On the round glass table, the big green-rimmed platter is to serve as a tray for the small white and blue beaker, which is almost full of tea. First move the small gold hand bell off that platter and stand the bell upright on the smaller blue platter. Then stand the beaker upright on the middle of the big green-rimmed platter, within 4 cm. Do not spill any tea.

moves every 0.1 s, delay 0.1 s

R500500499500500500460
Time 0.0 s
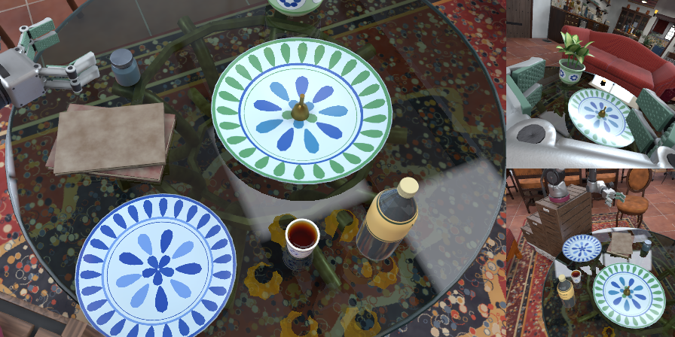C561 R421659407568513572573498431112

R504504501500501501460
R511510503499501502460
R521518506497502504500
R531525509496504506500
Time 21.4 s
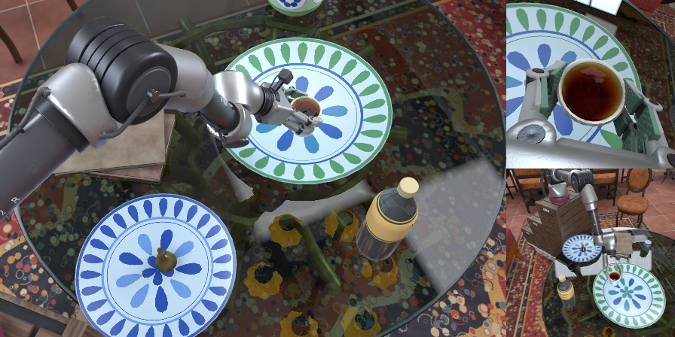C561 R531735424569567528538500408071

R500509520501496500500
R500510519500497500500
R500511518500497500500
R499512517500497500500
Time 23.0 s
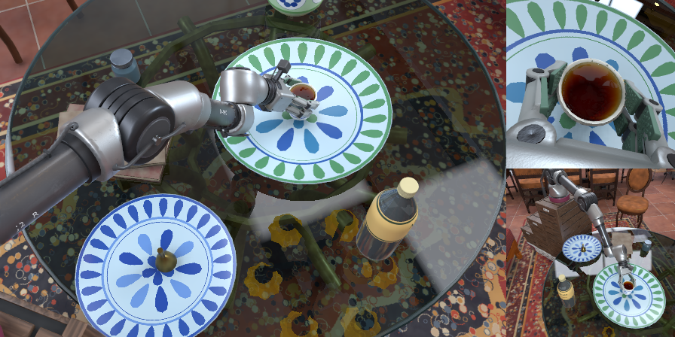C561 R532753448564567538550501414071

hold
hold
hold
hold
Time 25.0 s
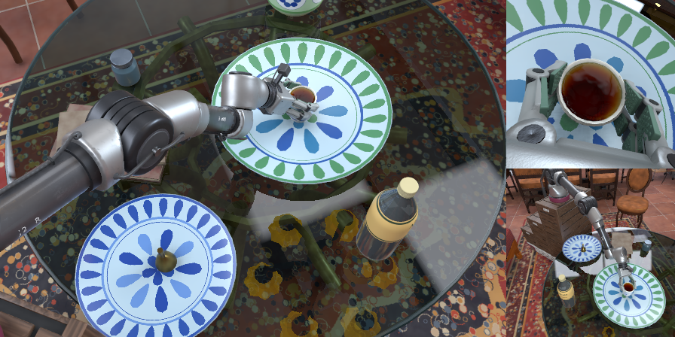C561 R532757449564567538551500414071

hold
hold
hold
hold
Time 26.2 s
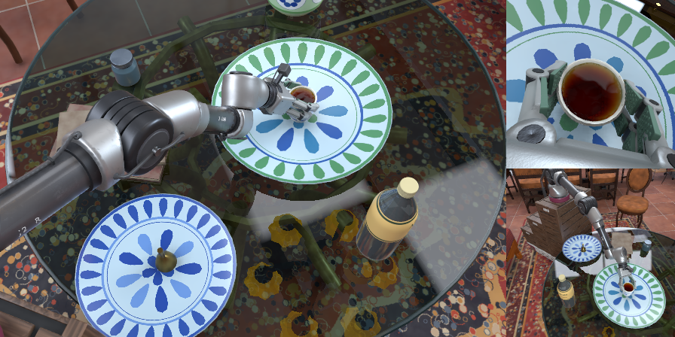C561 R532757449564567538551500414076

hold
hold
R497496498
R492491496
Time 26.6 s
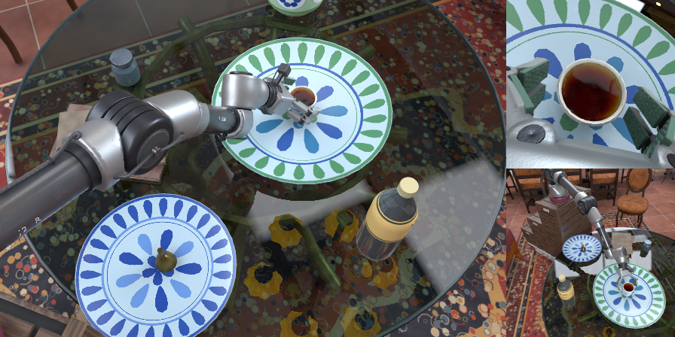C561 R532757449564567538551500414106

R487483493
R482475489
R479467486
R478464486
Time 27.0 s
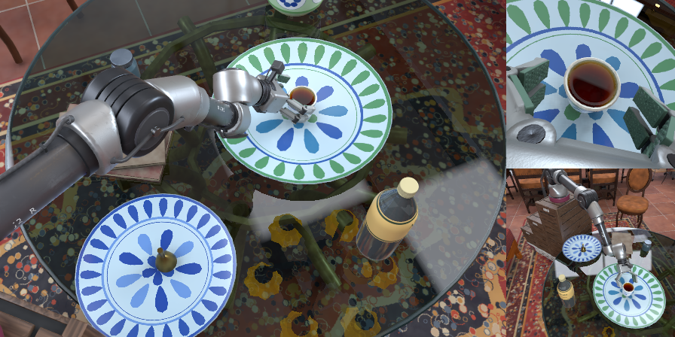C561 R528752447564567538551500414106

R479463487
R481464488
R485469490
R489478493
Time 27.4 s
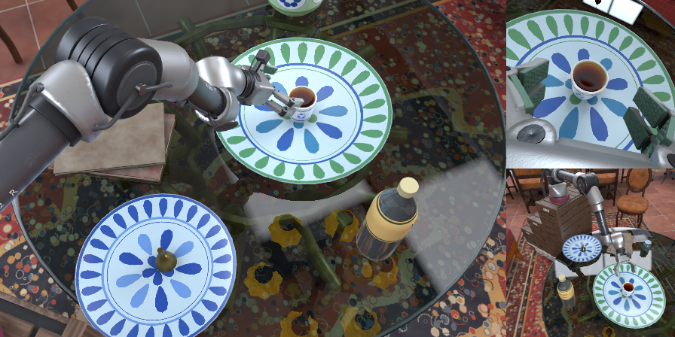C561 R518735441564567539551501414106

R493488496
R497495499
hold
hold
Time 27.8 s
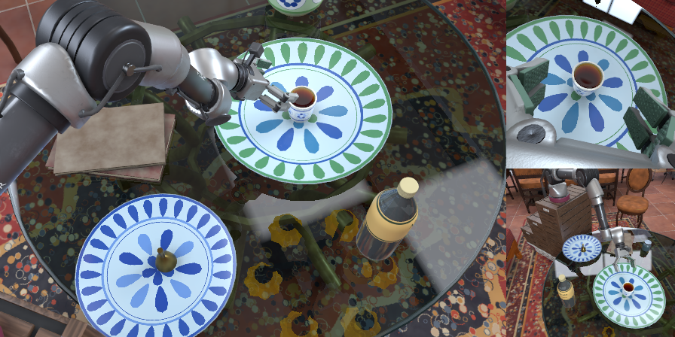C561 R515728439564567538551501414106

hold
hold
hold
hold
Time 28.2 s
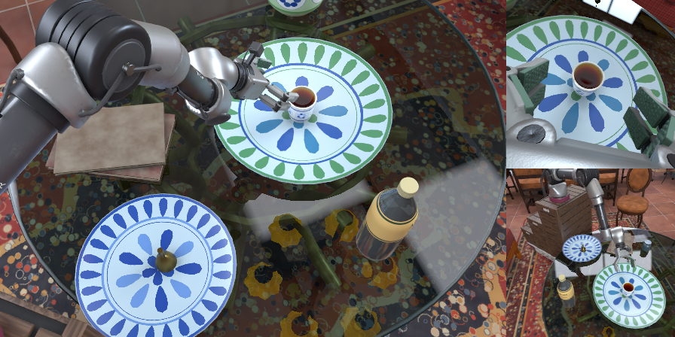C561 R515728439564567538551500414106

hold
hold
hold
hold
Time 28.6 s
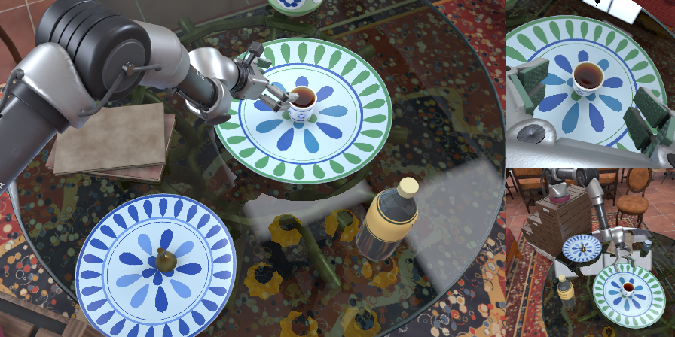C561 R515728439564567538551500414106

hold
hold
hold
hold
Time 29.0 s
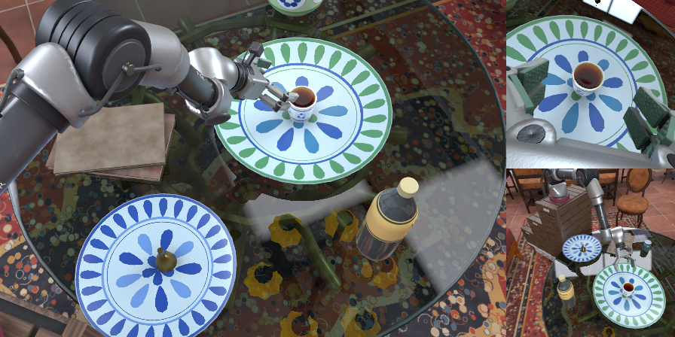C561 R515728439564567538551500414106

hold
hold
hold
hold
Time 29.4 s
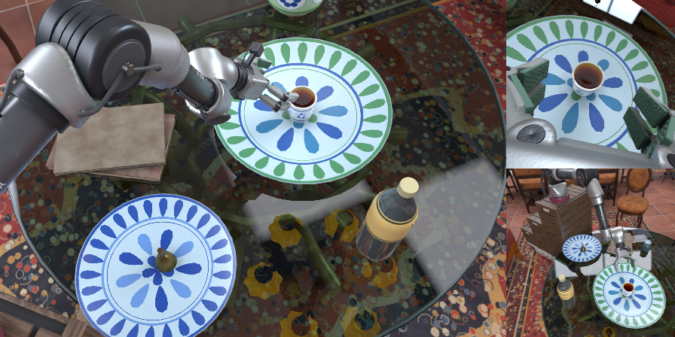C561 R515728439564567538551500414106

done
